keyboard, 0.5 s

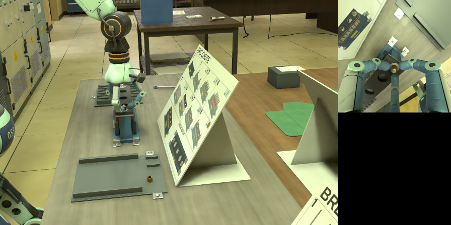R -151 424 1097, 1 100 -1, -96 0 -29, 24, tips 0 -20 132, 18 9 132, -17 11 133. Base. Camera 530, -1 37 93, 100 3 0

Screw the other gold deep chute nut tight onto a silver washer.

> d1 r38 s4 q4 x1 middle 0 -1 0
